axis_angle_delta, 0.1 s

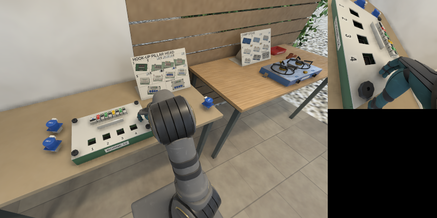R 505 8 79, 0 0 -100, 83 55 0, 58, tips 6 -5 103, 18 65 105, 3 65 105. Base. Camera 14 123 665, 64 -30 -70, -43 -90 0

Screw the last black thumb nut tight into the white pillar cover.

position: -2.2 -0.3 0.0; rotation: 0.24 -0.96 0.13 0.3; gripper: 5.2; thumb: 0.6 1.1 0.2; index: 0.0 0.0 0.0; middle: 0.0 0.0 0.0
base: 0.0 0.0 0.0
